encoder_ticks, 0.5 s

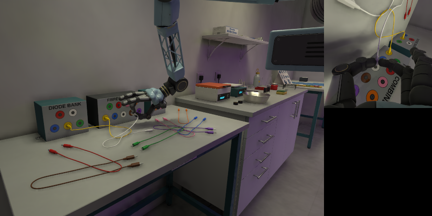R joints -17 74 -35 103 -58 -80 10, 785 66 69, 47 68 -56, 6 61 79, 4, tips 0 -17 159, 30 95 176, 0 11 161, -30 94 177. Torso joints 709. Camera 68 702 330, 62 -74 -24, -76 -65 2
1856,2892,1646,3219,1389,1136,2158,4,0,-17,159,30,95,176,0,11,161,-30,94,177,709

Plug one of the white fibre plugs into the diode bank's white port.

1865,2903,1651,3189,1387,1146,2172,0,0,-2,149,30,87,179,0,-11,146,-30,88,179,709
